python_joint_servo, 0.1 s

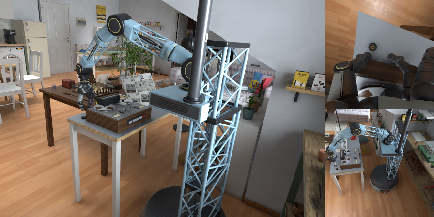R joints -20 62 -13 76 16 45 70, 843 172 86, -1 0 -100, 39 -92 0, 46, tips 0 -36 176, 30 122 159, 0 34 178, -30 123 159. Torso joints 591. Base. Camera -507 1002 630, 57 -75 -33, -78 -63 8
arm.servo_j([-0.347, 1.086, -0.221, 1.319, 0.278, 0.778, 1.214])
arm.gripper.move(0.046)
arm.move_thumb(0.000, -0.036, 0.176)
arm.move_index(0.030, 0.122, 0.159)
arm.move_middle(0.000, 0.034, 0.178)
arm.move_ring(-0.030, 0.123, 0.159)
torso.move(0.591)
base.move(0.000, 0.000, 0.000)

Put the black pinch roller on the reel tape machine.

arm.servo_j([-0.366, 1.115, -0.208, 1.326, 0.288, 0.731, 1.222])
arm.move_index(0.030, 0.126, 0.156)
arm.move_middle(0.000, 0.033, 0.177)
arm.move_ring(-0.030, 0.125, 0.156)
